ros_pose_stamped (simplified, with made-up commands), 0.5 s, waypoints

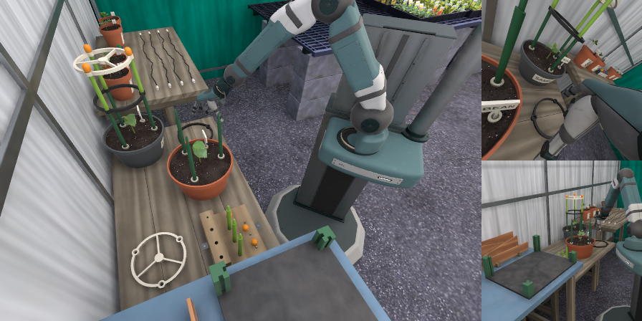R 91 -576 202, 2 -5 -100, 0 -100 5, 80, tips 16 -26 117, 22 107 124, 5 31 96. Base. Camera 756 -117 813, -61 -28 -74, -42 91 1
pose: {position: {x: 0.0911, y: -0.5762, z: 0.2023}, orientation: {x: 1.000, y: 0.001, z: 0.010, w: 0.026}}
gripper: {position: 0.0802}
thumb: {thumb_x: 0.0164, thumb_y: -0.0263, thumb_z: 0.1171}
index: {index_x: 0.0216, index_y: 0.1067, index_z: 0.1239}
middle: {middle_x: 0.0052, middle_y: 0.0311, middle_z: 0.0960}
base: {forward: 0.0000, left: 0.0000, turn_left: 0.000}

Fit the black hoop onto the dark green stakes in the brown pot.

pose: {position: {x: 0.0553, y: -0.6475, z: 0.1520}, orientation: {x: 0.968, y: 0.186, z: -0.160, w: 0.056}}
gripper: {position: 0.0809}
thumb: {thumb_x: 0.0160, thumb_y: -0.0256, thumb_z: 0.1174}
index: {index_x: 0.0215, index_y: 0.1085, index_z: 0.1233}
middle: {middle_x: 0.0053, middle_y: 0.0312, middle_z: 0.0913}
